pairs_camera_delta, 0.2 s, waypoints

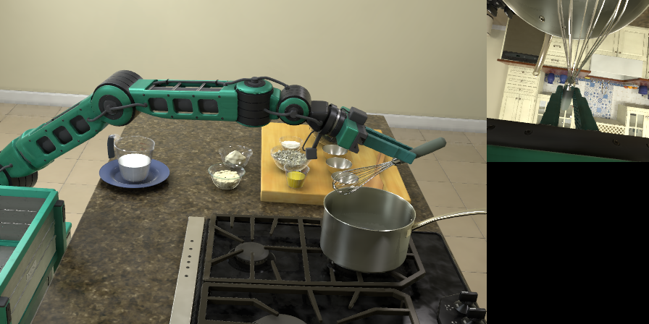R 359 -17 1440, 91 38 13, 5 -42 91, 21. Camera 849, 6 -90 -42

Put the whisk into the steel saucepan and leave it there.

position x=+6 y=+11 z=-18 rotation rx=+0.0 ry=+0.2 rz=-0.2 grip=-21
